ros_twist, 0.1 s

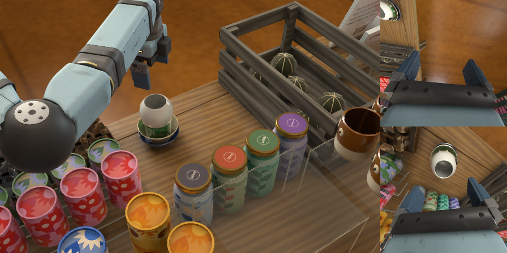R 516 -403 240, 0 0 -100, 79 62 0, 94. L 509 -45 498, 0 0 -100, 0 100 0, 94. Camera 201 -1112 842, 35 60 -72, 85 -52 -2

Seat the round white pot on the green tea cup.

finished: true
